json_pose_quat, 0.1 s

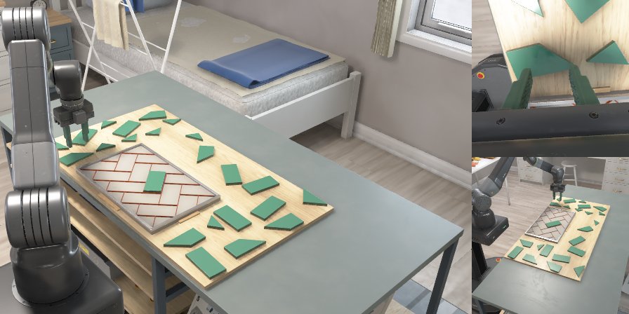R 412 494 74, 0 0 -100, 100 -2 0, 45. Base. Camera -306 -950 970, 60 61 -52, 73 -68 3
{"arm": {"position": [0.412, 0.494, 0.074], "rotation": [0.001, 0.714, 0.701, -0.001], "gripper": 0.045}, "base": [0.000, 0.000, 0.000]}

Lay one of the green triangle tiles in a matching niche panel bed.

{"arm": {"position": [0.397, 0.550, 0.068], "rotation": [0.002, 0.660, 0.751, -0.002]}}
